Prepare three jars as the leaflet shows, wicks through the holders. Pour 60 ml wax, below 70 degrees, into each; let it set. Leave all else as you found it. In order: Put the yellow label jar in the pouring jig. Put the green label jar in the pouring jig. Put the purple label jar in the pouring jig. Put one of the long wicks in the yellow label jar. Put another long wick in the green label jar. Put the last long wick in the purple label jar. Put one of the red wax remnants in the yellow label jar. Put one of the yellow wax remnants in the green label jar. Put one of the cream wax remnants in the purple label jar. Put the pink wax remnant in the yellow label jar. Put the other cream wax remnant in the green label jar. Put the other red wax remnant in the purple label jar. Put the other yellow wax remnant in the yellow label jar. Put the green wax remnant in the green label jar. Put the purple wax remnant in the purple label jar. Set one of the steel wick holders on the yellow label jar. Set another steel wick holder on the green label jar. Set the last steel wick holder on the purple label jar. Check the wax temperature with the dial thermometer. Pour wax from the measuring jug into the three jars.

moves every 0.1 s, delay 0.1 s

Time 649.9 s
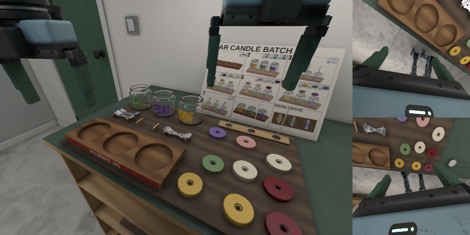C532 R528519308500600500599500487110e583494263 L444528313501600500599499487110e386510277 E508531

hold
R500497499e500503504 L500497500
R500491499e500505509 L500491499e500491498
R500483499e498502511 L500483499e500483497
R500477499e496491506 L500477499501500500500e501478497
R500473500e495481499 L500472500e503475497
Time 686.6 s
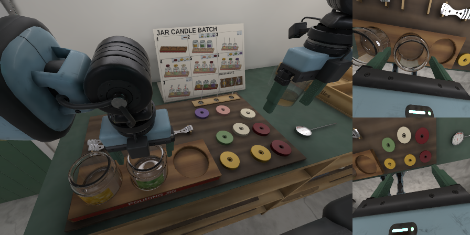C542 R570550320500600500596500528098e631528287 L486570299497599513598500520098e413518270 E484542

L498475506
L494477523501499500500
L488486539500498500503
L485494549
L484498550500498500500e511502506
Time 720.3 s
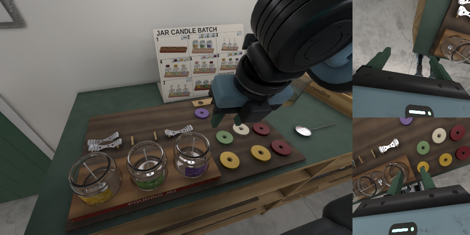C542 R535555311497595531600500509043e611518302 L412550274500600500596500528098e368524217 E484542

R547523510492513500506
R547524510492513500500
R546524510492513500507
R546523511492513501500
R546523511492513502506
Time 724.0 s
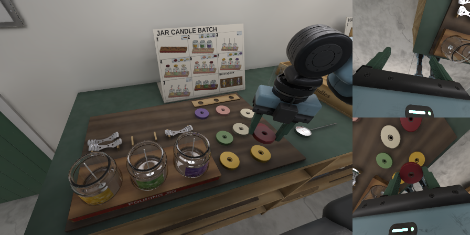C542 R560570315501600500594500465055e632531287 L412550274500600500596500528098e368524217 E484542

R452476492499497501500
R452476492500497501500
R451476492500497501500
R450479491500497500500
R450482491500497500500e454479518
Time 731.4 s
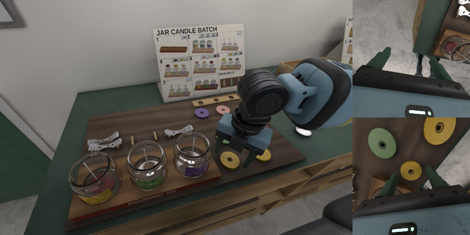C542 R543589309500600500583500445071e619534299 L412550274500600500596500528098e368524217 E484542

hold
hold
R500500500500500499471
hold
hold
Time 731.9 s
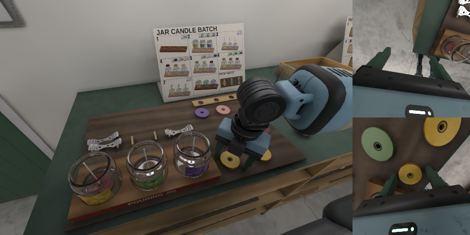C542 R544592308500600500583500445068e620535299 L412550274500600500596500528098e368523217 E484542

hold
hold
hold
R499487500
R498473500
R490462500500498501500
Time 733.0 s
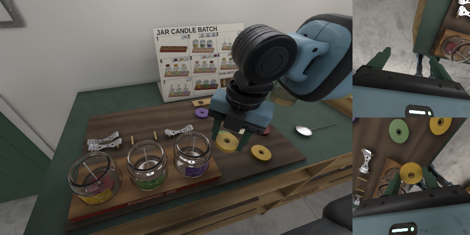C542 R534568308500600500587500451053e610523304 L412550274500600500596500528098e368523217 E484543

R460474498500492500500
R453485498500490500500
R449495498500489500500
R448499498500488501500e451492509
R449501498500488501500
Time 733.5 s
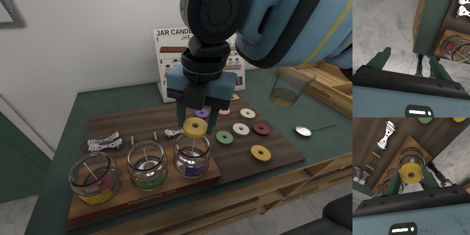C542 R512556307501600500594499466053e587515311 L412550274500600500596500528098e368524217 E484542

R451500498500489501500
R460501498500491500500
R471501498501493500500
R485500499
R495499500
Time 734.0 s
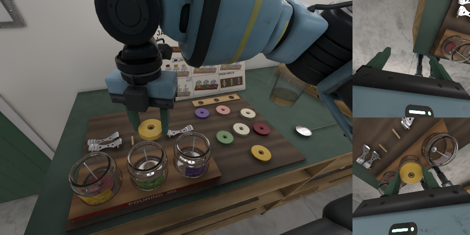C542 R489556306501600500599499484053e564514313 L412550274500600500596500528098e368524217 E484542

hold
hold
R499502491
R498503481
R498503477
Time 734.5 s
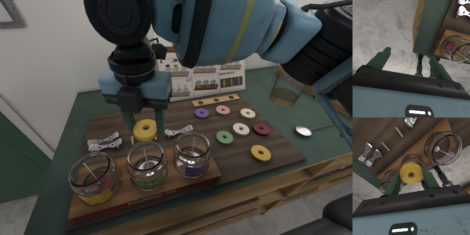C542 R488556305500600500599500485053e562514313 L412550274500600500596500528098e368524217 E484542

R498503479
R499506488
R500508496499500500500
R501510500
R500512500
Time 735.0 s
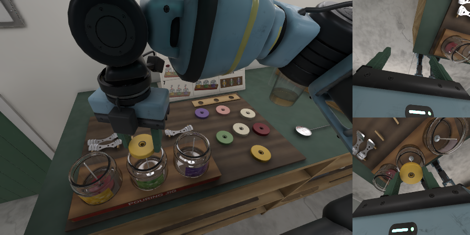C542 R487559297500600500599500485053e561514313 L412550274500600500596500528098e368524217 E484542

R500516500e502506502
R500518500e502506502
R500512500
hold
R500501500
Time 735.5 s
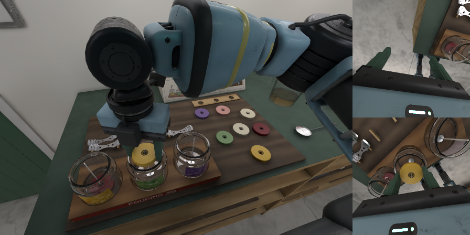C542 R487566297500600500599500485053e561517314 L412550274500600500596500528098e368524217 E484542

hold
R500500500500500500512
hold
hold
hold
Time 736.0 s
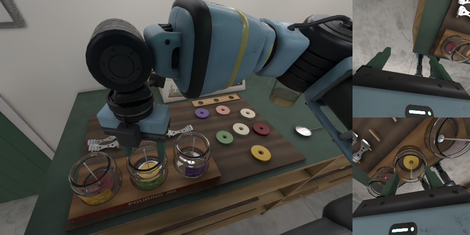C542 R487566297500600500599500485065e561518314 L412550274500600500596500528098e368524217 E484542

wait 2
R501487501500499500500
R504474503500498500500
R517470510500492500500
R531474519500484500500
R540483525500480500500
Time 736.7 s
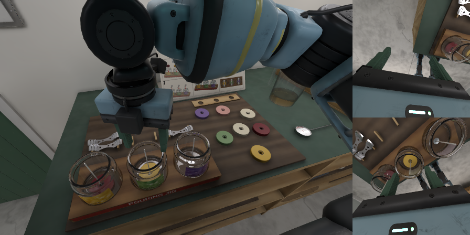C542 R490558299500600500600500490065e564514313 L412550274500600500596500528098e368524217 E484542

R543491527500478500503
R544497527500477500500e545506496
R545500527500476500500e546499491
R545504527501477500500e543503490
R544509527501477500500e539512491
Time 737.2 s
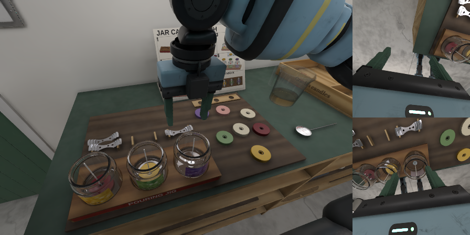C542 R513553313500600500595500531068e587516311 L412550274500600500596500528098e368524217 E484542

R542516527500478500500e537519491
R540521525500479499500e534519490
R540524524500479499503
R539526523501480500500
R538529523500481500500
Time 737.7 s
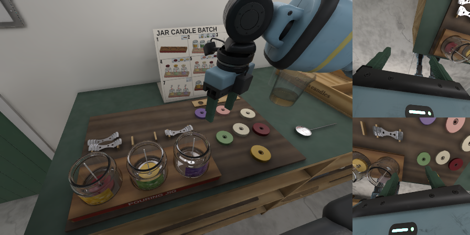C542 R535562326500600500575501566070e607525306 L412550274500600500596500528098e368524217 E484542

R537529523500480499500
R537528523501480499500
R536528522501482500500
R528525516500486500500
R516521510500491500500e508505494
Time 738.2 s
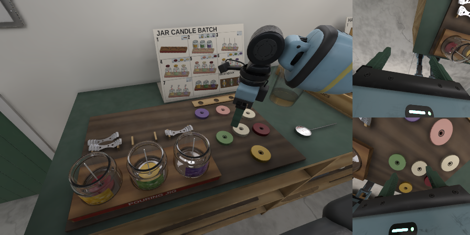C543 R553582339500600500548500588071e617539299 L410555276500600500596500527098e365528219 E484542

R507512505
hold
hold
hold
R503509497
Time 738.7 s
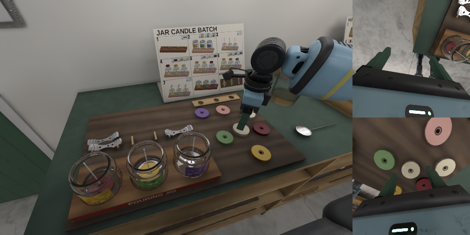C542 R559582341500600500540501591071e622536298 L412550274500600500596500528098e368524217 E484542

R506519495501499500500
R506522496
R503519498500500500500
R500511500
R499504500
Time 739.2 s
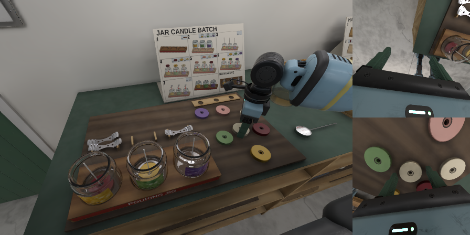C542 R561591340500600500540500592071e624539296 L412550274500600500596500528098e368524217 E484542

hold
R500500500500500500471
hold
hold
hold
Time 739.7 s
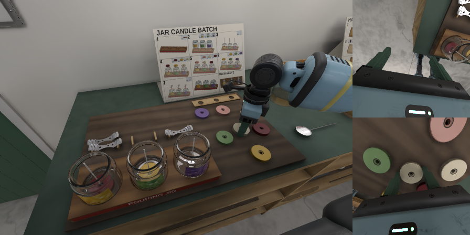C542 R561592340500600500540500592054e624539296 L412550274500600500596500528098e368524217 E484542

hold
hold
R499488499
R497475498
R486468493500501500500
R475468486500503500500e486486511
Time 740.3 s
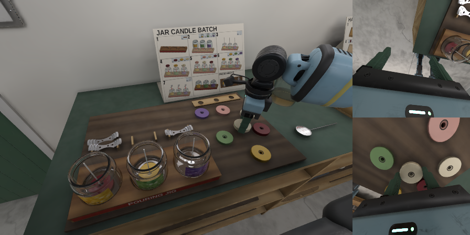C542 R560585339500600500540500592053e624538296 L412550274500600500596500528098e368524217 E484542

R467470482500503500500e481485514
R463473480500503500500e479487515
R462474480499504500500e476486516
R462474479499504500500
R463475479500503500500
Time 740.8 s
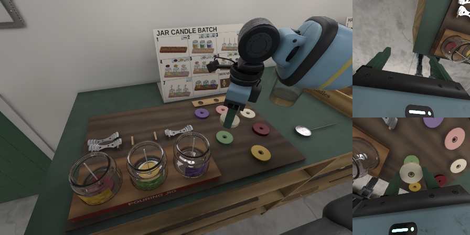C542 R542570329500600500546500589053e614531303 L412550274500600500596500528098e368524217 E484542

R462475479500503500500
R462476479500503500500
R462478479499504501500e467481510
R460484478499504501500
R460491478500504500500
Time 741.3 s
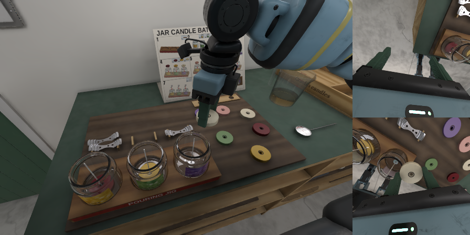C542 R521557318500600500552500585053e597522310 L412550274500600500596500528098e368524217 E484542

R466497482500503500500
R475500487
R487501493500501501500
hold
hold
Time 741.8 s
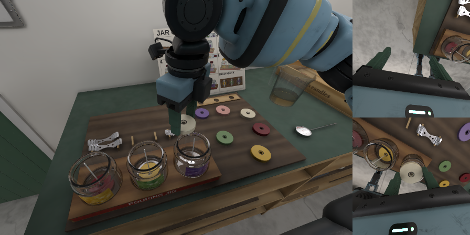C542 R508556311500600500555500583053e583518313 L412550274500600500596500528098e368524217 E484542

hold
R506501494
R513502488
R516502486
R513503488
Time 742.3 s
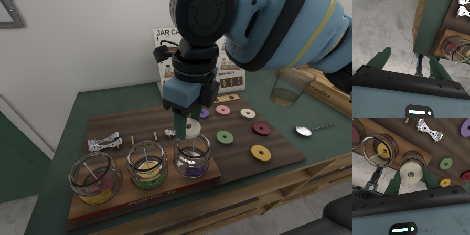C542 R512556307500600500555500583053e586519313 L412550274500600500596500528098e368524217 E484542

R508506493
R502509498e504500499
R500511500e502502500
R500511500
R500516500
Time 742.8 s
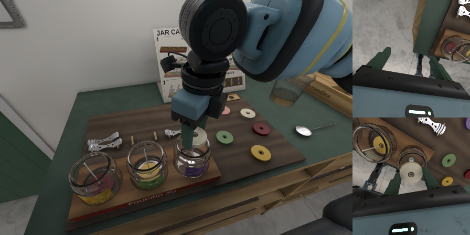C542 R514561305500600500555500583053e589520312 L412550274500600500596500528098e368524217 E484542

R500518500
R500512500
hold
R500500500
hold
R500500500500500500512
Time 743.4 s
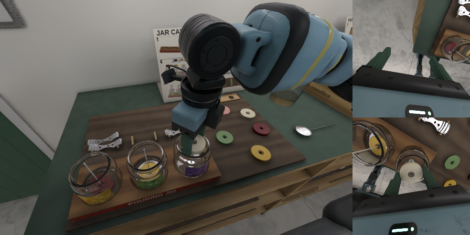C542 R515566305500600500555500583053e590523313 L412550274500600500596500528098e368524217 E484542

hold
hold
hold
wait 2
R500487501
R502475504500501500500
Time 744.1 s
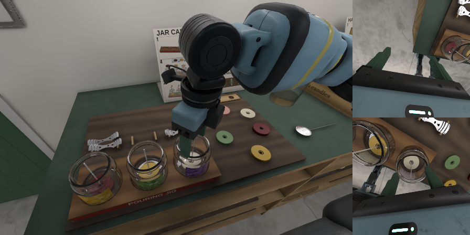C542 R515566305500600500555500583065e590523313 L412550274500600500596500528098e368524217 E484542

R509470515500505500500
R517473529500509500500
R522484538500512500500
R524497542500514499503e515501495
R523510543500514499500e515506496
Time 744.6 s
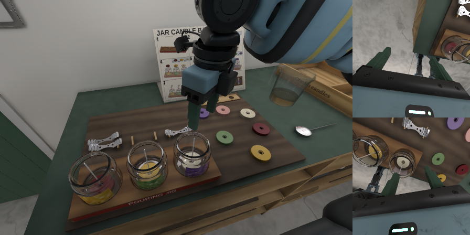C542 R520554316499600500565500576065e594519310 L412550274500600500596500528098e368524217 E484542

R523518542500513500500e513509497
R523523541500513500500
R523523540501513500500
R522523540501512500500
R522524540501513500500
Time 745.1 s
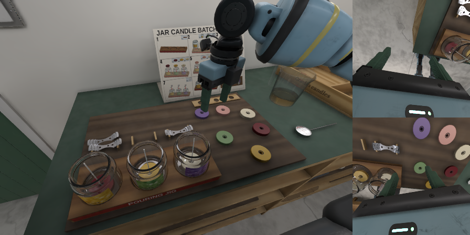C542 R532562338500600500581500558068e601525309 L412550274500600500596500528098e368524217 E484542

R522523540501513500503
R522523539500512499500
R522524539500512499500
R520523537501512500500
R515521528501509500500e494504503
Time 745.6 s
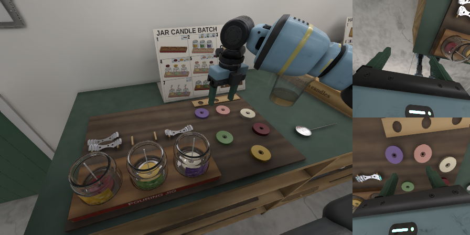C542 R544575359500600499593500537071e601531310 L412550274500600500596500528098e368524217 E484542

R509518517501506500500e495504503
R503510508
hold
R499499500
hold
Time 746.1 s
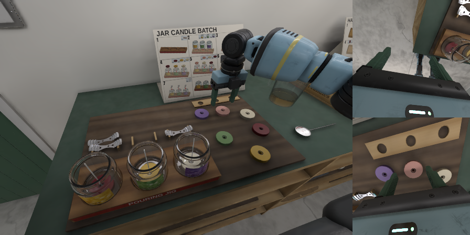C543 R547588368500600500596500527071e597539311 L409555276500600500596500527098e365528219 E484542

R501502499
R504510497
R507518494
R506521495
R503519498
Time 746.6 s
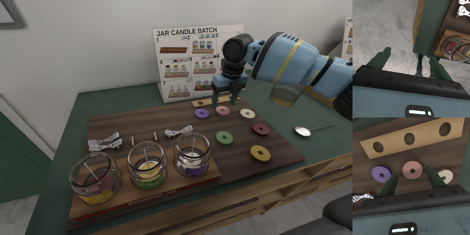C543 R549592367500600500596500528071e599541310 L409555276500600500596500527098e365528219 E484542

R500512500
hold
hold
R500500499500500500471
hold
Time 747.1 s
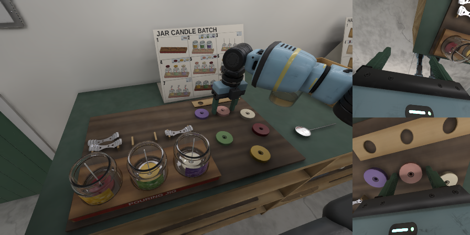C543 R549597367500600500596500528071e600543310 L409555276500600500596500527098e365528219 E484542

hold
hold
hold
hold
R500487500
R496474497
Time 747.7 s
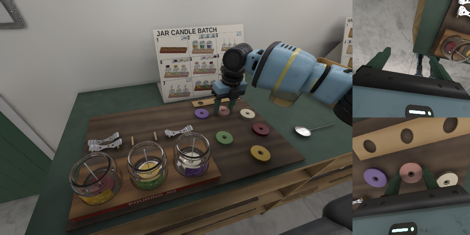C543 R549597366500600500596500528052e600543310 L409555276500600500596500527098e365528219 E484542

R482471488e496484501
R468477478
R460482472
R458486470
R459489470
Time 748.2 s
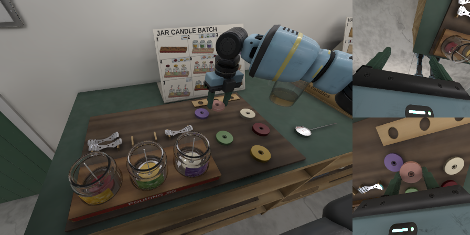C542 R540579358500600501596499528052e599532311 L412550274500600500596500528098e368524217 E484542

R458488470e480491506
R458488470
R457488470
R457488470
R458487470
